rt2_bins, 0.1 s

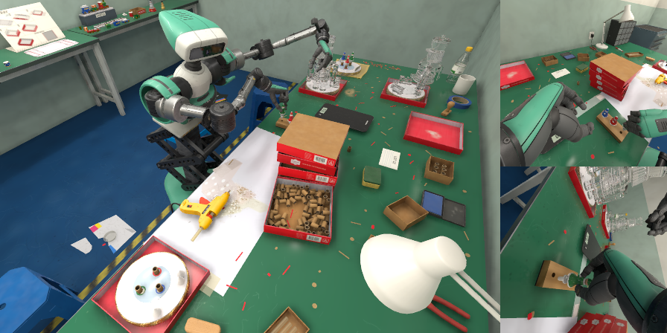R 464 217 105, 53 -19 -83, 34 94 0, 5, tips 15 33 124, 15 62 125, 6 45 63, -10 43 56, -22 42 51. L 539 401 260, -24 -62 -74, -93 37 -1, 16, tips 15 -25 124, 15 -68 126, 7 -43 74, -10 -40 66, -21 -39 60. Base. Camera 921 -846 809, -38 61 -70, 86 51 -2

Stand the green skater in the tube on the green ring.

0 128 111 133 128 128 126 255 128 128 128 128 128 128 128 128 128 128 128 128 128 128 128 128 128 128 128 128 128 212 128 128 128 128 128 128 128 128 128 128 128 128 128 128 128 128 128 128
